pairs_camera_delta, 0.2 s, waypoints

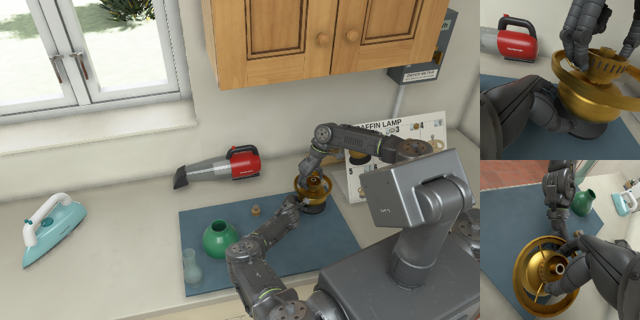R 266 81 1305, 28 67 68, -87 48 -12, 54, tips 12 4 104, 20 71 105, 5 71 105, -9 34 55, -18 33 50. L 236 169 1353, 70 22 68, 49 54 -69, 33, tips 16 -9 104, 15 -71 106, 6 -37 61, -8 -34 54, -18 -33 49. Base. Camera 1030, -5 -77 -63

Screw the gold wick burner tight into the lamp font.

R: position x=+1 y=+0 z=+2 rotation rx=+1.4 ry=+21.7 rz=+17.7 grip=-17 thumb thumb_x=+2 thumb_y=+23 thumb_z=-2 index index_x=-1 index_y=-9 index_z=-1 middle middle_x=+0 middle_y=-9 middle_z=-2 ring ring_x=+0 ring_y=+0 ring_z=-3 little little_x=+1 little_y=+0 little_z=-2 | L: position x=+2 y=+4 z=+5 rotation rx=-0.5 ry=-0.4 rz=+0.5 grip=-1 thumb thumb_x=-3 thumb_y=-1 thumb_z=+0 index index_x=-2 index_y=+0 index_z=+0 middle middle_x=+0 middle_y=+0 middle_z=+0 ring ring_x=+0 ring_y=+0 ring_z=-1 little little_x=+0 little_y=+0 little_z=+1 | base forward=+0 left=+0 turn_left=+0.0
